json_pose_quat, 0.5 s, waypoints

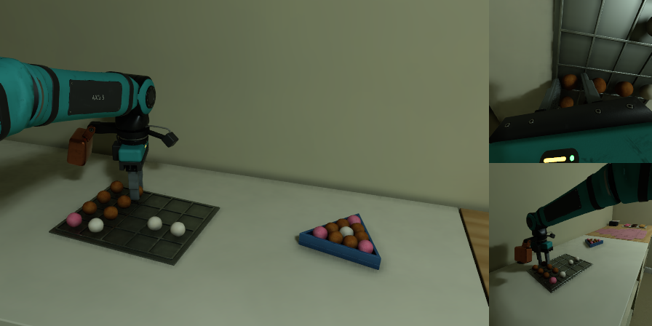R 849 291 26, 0 0 -100, -80 -59 0, 39. Camera 166 -444 558, 76 50 -42, 56 -83 5
{"arm": {"position": [0.849, 0.291, 0.026], "rotation": [0.001, 0.893, -0.450, -0.001], "gripper": 0.039}}

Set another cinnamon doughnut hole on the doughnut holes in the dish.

{"arm": {"position": [0.848, 0.292, 0.024], "gripper": 0.035}}
